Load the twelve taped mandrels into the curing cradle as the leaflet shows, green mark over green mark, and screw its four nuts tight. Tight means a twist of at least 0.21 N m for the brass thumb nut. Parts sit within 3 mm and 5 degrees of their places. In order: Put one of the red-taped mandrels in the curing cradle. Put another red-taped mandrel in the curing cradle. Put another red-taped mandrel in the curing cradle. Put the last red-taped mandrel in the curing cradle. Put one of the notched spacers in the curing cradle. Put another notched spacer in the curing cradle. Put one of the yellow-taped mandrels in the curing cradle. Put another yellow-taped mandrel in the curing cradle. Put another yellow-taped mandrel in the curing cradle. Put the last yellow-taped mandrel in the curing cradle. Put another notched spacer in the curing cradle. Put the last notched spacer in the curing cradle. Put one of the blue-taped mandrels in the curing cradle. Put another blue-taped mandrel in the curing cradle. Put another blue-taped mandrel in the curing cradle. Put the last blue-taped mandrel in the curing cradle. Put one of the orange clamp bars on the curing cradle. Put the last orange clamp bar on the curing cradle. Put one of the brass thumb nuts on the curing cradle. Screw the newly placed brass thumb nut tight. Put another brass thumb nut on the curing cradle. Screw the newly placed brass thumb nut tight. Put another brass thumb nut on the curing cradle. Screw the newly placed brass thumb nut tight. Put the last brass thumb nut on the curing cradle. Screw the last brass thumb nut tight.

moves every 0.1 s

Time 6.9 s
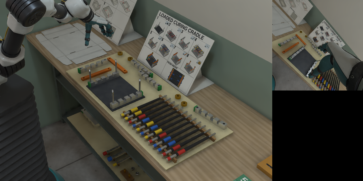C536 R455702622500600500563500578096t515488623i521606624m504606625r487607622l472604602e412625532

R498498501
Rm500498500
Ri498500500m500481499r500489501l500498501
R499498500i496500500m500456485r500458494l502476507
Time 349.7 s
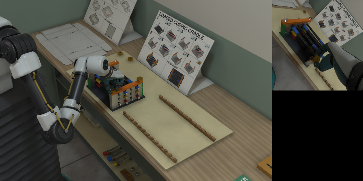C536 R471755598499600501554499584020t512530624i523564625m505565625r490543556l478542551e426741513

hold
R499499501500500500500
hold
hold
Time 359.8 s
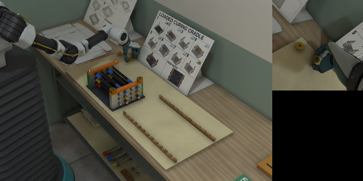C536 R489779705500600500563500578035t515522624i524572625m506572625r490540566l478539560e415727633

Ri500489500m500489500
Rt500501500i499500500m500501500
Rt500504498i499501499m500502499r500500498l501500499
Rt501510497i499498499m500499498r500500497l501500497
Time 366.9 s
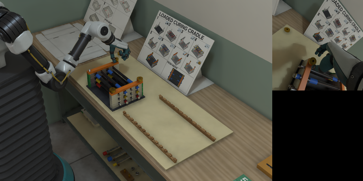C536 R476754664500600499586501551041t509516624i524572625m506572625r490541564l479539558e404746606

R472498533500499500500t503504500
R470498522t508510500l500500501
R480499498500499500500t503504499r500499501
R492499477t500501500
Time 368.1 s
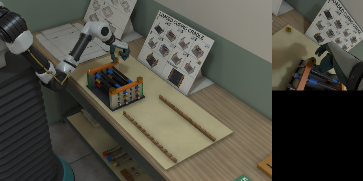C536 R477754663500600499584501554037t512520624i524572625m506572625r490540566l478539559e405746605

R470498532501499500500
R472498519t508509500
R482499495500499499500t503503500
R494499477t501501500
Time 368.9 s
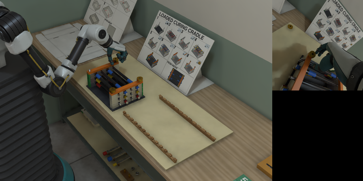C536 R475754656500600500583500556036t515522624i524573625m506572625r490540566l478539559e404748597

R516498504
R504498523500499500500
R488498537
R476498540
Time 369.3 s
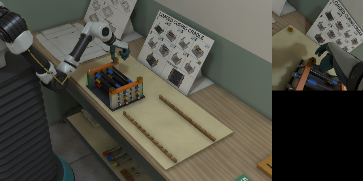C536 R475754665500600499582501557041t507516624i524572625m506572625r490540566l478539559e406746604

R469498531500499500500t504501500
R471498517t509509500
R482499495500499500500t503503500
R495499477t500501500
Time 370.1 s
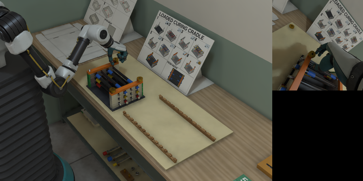C536 R475754656500600499580501560036t515522624i524573625m506572625r490540566l478539559e406748596

R515498505500499500500
R503497524
R486498536
R475498538500499499500
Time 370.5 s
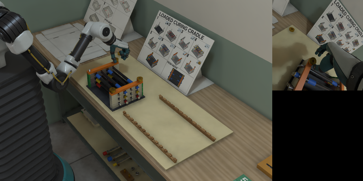C536 R475754665500600499580501560041t508516624i524572625m506572625r490540566l478539559e406746604

R469499529
R470499517501499500500t509508500
R482499495t503503500
R495499477500499500500t500501500
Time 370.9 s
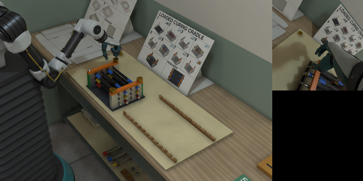C536 R466754669500600500579500562035t516522625i524572625m506572625r490540566l478539559e395747613

R512499464t499500500
R523498462500499500500
R530499470
R527499484
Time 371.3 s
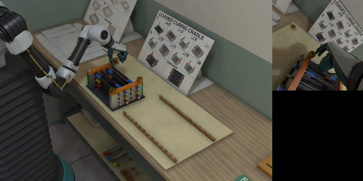C536 R476755656500600499578500563036t515522625i524573625m506572625r490540566l478539559e407747594

R515498506500499500500
R502497524
R485498536
R473498537
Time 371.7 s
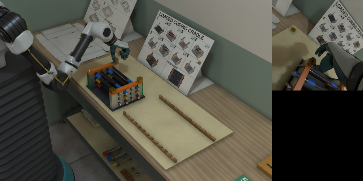C536 R475754665500600499577501563041t507516624i524572625m506572625r490540566l478539559e407746603

R467499528501499500500
R470498515t509509500
R482499493500499500500t502503500
R496498476
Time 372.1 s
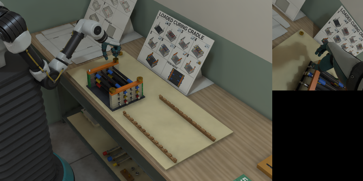C536 R465754668500600500576500565035t516522625i524572625m506572625r490540566l478539559e395747611

R513499465500499500500
R525499464500499500500
R530499471
R528499484499500500500
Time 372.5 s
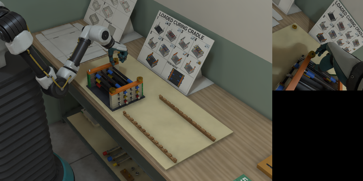C536 R476755656500600500576500566036t515522625i524573625m506572625r490540566l478539559e408747593

R515498506500499500500
R501498524
R484498536
R472498537
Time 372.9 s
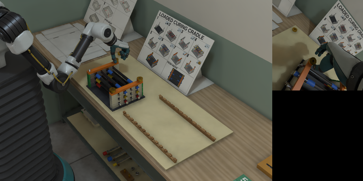C536 R475754665500600499575501566041t508516625i524572625m506572625r490540566l478539559e407746602

R467498527500499500500
R469498515t508509500
R482499493500499500500t502503499
R497499476
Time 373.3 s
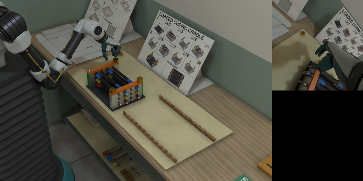C536 R465754668500600499574501567035t516522624i524572625m506572625r490540566l478539559e396747611

R515499465500499500500t499499500
R526499465500499500500
R531499472
R528499483500500500500
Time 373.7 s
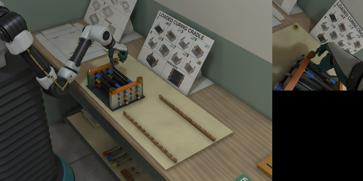C536 R476755656500600499573501568037t515521625i524573625m506572625r490540566l478539559e409747592

R517497494
hold
R499498501
hold
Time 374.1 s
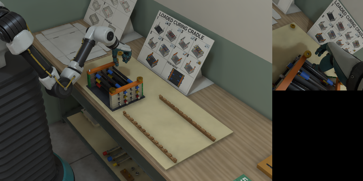C536 R479754656500600500573500568036t515521625i524572625m506572625r490540566l478539559e413745589

hold
hold
R499499500
hold
R499499501
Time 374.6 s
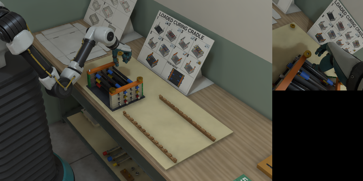C536 R479755656500600500573500568036t515521625i524572625m506572625r490540566l478539559e413745589

hold
hold
hold
R496498512500499500500
R492497524500498500500
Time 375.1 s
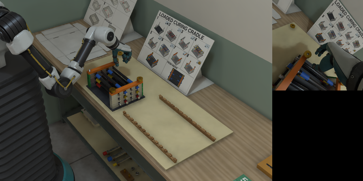C536 R479755657500600500573500569036t515521625i524572625m506572625r490540566l478539559e412745591

R481498534
R471498535500499499500
R466499526
R468498514500499500500t509508500
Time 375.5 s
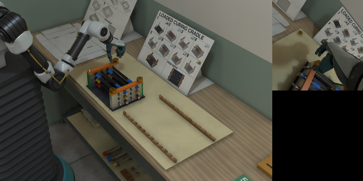C536 R469754670500600500571500570039t513518625i524572625m506572625r490540566l478539559e400747609

R482499492t503504500
R498499476500499500500t501501500
R516499466t499500500
R527498466500499500500
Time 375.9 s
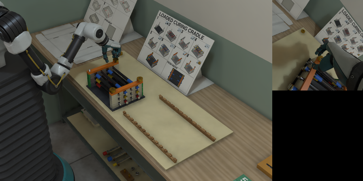C536 R467755663500600501570499571038t516522625i524572625m508578627r490540566l478539559e401748601

R530498475
R523499490m499495499
R506498508i499496500m500499500
R491497516i500499500
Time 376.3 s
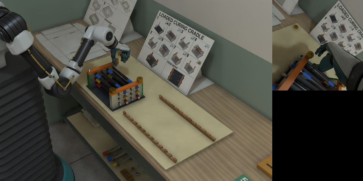C536 R477755658500600500570500571035t515522625i523572625m506572625r490540566l478539559e411746593

R484499517500499500500
R487500512
R493500506
R497499501
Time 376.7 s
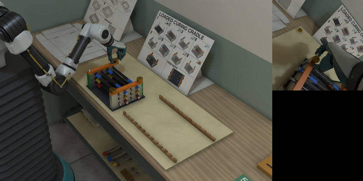C536 R472755663500600500569500572035t515522625i524572625m506572625r490540566l478539559e406747599

hold
hold
hold
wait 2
Rt500505500i500495500m500495500
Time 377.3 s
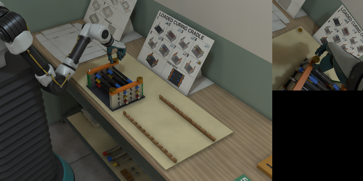C536 R472755663500600500569500572035t515522625i524572625m506572626r490540566l478539559e405747600

hold
Rt500505500i500495500m500494500
Rt500505500i500495500m500494500
Rt500500499i500495500m500494500
Rt500502499i500499499m500499499
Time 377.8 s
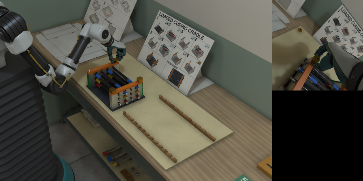C536 R472755663500600500569500572024t515525625i524565626m506565626r490540566l478539559e405747600

Rt501518495i499493497m500492496r500500498l501500499
Rt503533488i498486495m499486493r500500497l501500497
R498498500t505541481i497480493m499481491
Rm499481491r500500497l501500497
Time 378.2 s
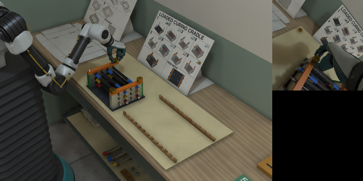C536 R472755663500600500569500572020t515529624i524564625m506564625r490540563l479539557e405747599

R499498501500504500500m500480491r500500497l501501497
R500498501500512500500
R500499502500524499500i497480492r500500497l500500498
R500499501500537499500m498480490l500500498
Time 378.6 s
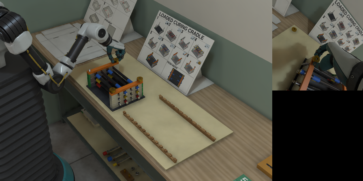C536 R472755663500600500584500554020t512529624i525563625m508565625r490540560l479540554e401748604

R499498501500539500500t507540481i496482493r500501497
R500498501500530500500
R500498500499519500500t511539481m497479490r500501498l500501499
R500498499499511499500
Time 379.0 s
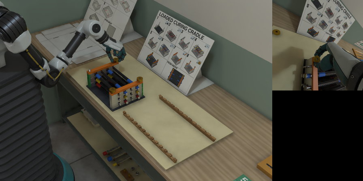C536 R472755664500600500598500519020t510529624i524563625m507565625r490541557l479540552e395746615

R500498499500508499500t513540481r500501499l500501499
R500498499500506500500
R500498499500506500500
R500498500500506500500t513540480i497482493r499501499l500501499
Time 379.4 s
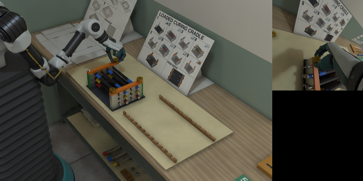C536 R472755664500600500599500510020t511529624i524563625m506564625r490542557l478541551e394746616

R499498500499506499500
R500498500499506500500
R500498500500506500500
R500498500500506500500
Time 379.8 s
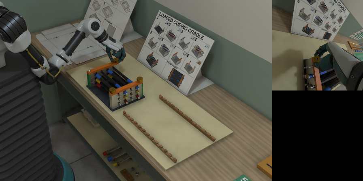C536 R472755663500600500600500503020t513529624i524563625m505564625r490542556l478542551e393745618

R499498500500498500500
hold
hold
hold
hold
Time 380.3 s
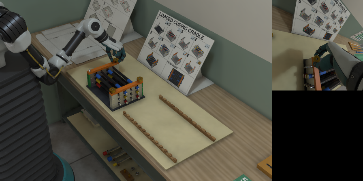C536 R472755663500600500600500506020t514529624i524563625m505564625r490542556l478542551e393745618

R499498500500505499500
R499498499500510499500
R499498499500513500500
R499498499500513500500
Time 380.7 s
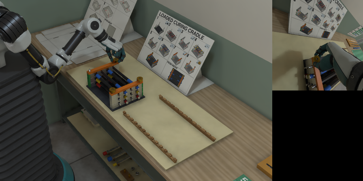C536 R472755663500600500600500495020t513529624i524564625m505564625r490542556l478542551e393745620

R499498499500513500500
R499498499499513500500
Rt512540480i497480492r500501500
R499498499500504500500
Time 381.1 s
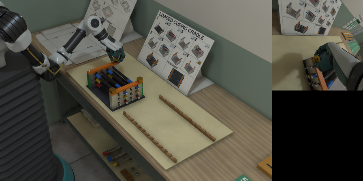C536 R472755663500600499598500480020t513529624i524563625m505564625r490542556l478542551e393743623

hold
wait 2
Rt507522493i497490497m500489496
Rt499500500i499500500m500499500
Rt500498500i500502500m500502500
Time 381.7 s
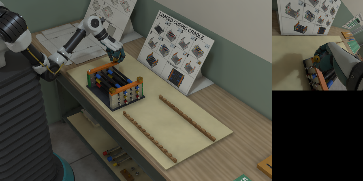C536 R472755663500600500598500479023t512527624i525564625m506565626r490543556l478542551e393743622

Rt501497500i500504500m500504500
Rt502494500i500508500m500508500r500499502l500499501
Rt503494500i499508500m500506500r500500504l501498505
Rt502497500i499503500m500503500r500499505l500499504
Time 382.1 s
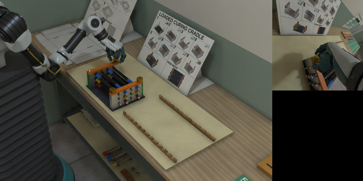C536 R472755663500600500598500479036t514521624i524572625m506572626r490542559l478540553e393743622

Rt501500500r500499503l501498504
Rm501499500r500497504l500499504
Rt500501500l501499504
Rt500501500r500499503
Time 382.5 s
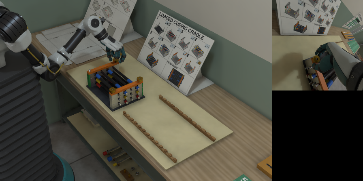C536 R472755663500600500598500479034t515522624i524571625m507571625r490540564l479539559e393743623

Rr500500502l501500502
hold
R499494500t500497500i500504500m500504500r500500501
R499486500
R499478506500497500500i500503500
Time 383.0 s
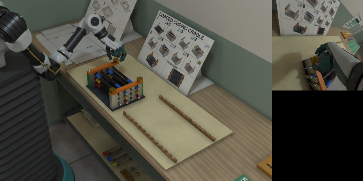C536 R472752663500600500598500479040t515520624i524575625m507575625r490540565l479539560e394743623

R499472516500492500500
R500475530500487500500
R501484542500483500500
R502492547500481499500
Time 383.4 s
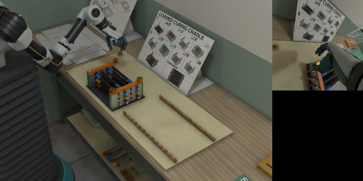C536 R473744677499600500600501499041t515519624i524575625m507575625r490540566l479539560e396737631

R502496547500480499500
R502498545500480500500
R501499542501480500500
R501501540501480499500
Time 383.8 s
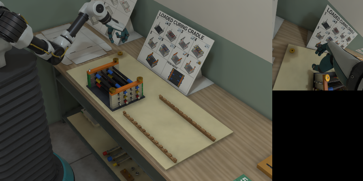C536 R474744695500600499596500527041t515519624i524575625m507575625r490540566l479539560e398731639

R501505540501480499500
R501510539501480500500
R501516538501480500500
R502524534501480499500
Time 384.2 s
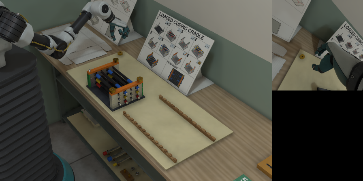C536 R474750711500600499585501553041t515519624i524575625m507575625r490540566l479539560e401725643

R501532529501480499500
R501538522501481500500
R500540514501484500500
R500536507501487500500
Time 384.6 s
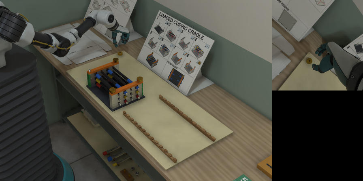C536 R475765720500600499569500573041t515519624i524575625m507575625r490540566l479539560e405723644

R499528503501491499500
R500517501500495499500
R498508500500498500500
hold
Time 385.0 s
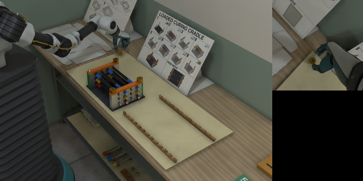C536 R475772720500600500563500577041t515519624i524575625m507575625r490540566l479539560e406723643

hold
R499498499
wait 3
R498504499
R498509499500499500500
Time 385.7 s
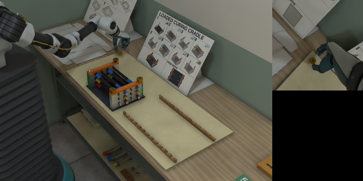C536 R475773720500600500564500577041t515519624i524575625m507575625r490540566l479539560e406723643

R498514499
R499512500
R499509500
R499504500
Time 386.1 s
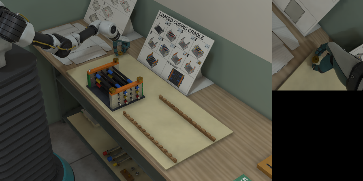C536 R475778720500600500563500578041t515519624i524575625m507575625r490540566l479539560e407723642

hold
hold
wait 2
Rt500506500i500495500m500494500
Rt500512500i500489500m500488500
